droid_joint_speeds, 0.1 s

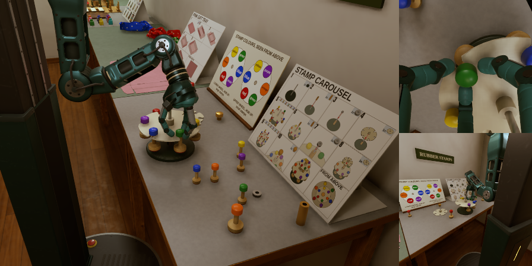R joints -7 -11 129 -34 -94 -132, 336 -32 967, -1 -1 -100, -63 77 0, 32, tips 0 -24 152, 22 13 152, -21 12 152. Torso joints 813. Base. Camera 365 -895 1451, 3 87 -49, 100 -2 2

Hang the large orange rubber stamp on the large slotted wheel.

[0.00, 0.06, 0.17, -0.01, -0.19, -0.13, 0.78, 0.000, 0.000, 0.000, 0.000, 0.000, 0.000, 0.000, 0.000, 0.000, 0.000, 0.000, 0.000, 0.00]
